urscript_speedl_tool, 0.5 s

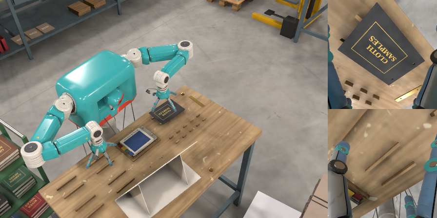R -386 1401 1058, 1 100 -1, -74 2 67, 126, tips 0 -73 123, 95 0 110, 0 72 124, -96 0 109. L -56 1403 1451, 4 100 5, -68 -1 73, 126, tips 0 94 108, 94 0 110, 0 -94 110, -94 0 110. Base. Camera 1494, -3 71 71, 100 4 0

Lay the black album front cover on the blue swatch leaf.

speedl(in_tool([0.000, 0.000, 0.000, 0.00, 0.00, 0.00]), a=5) # right
rq_move(0) # right
set_thumb([0.000, 0.000, 0.000]) # right
set_index([0.000, 0.000, 0.000]) # right
set_middle([0.000, 0.000, 0.000]) # right
set_ring([0.000, 0.000, 0.000]) # right
speedl(in_tool([0.009, -0.006, 0.073, 0.00, 0.00, 0.02]), a=5) # left
rq_move(0) # left
set_thumb([0.000, 0.000, 0.000]) # left
set_index([0.000, 0.000, 0.000]) # left
set_middle([0.000, 0.000, 0.000]) # left
set_ring([0.000, 0.000, 0.000]) # left
set_base([0.000, 0.000, 0.000])
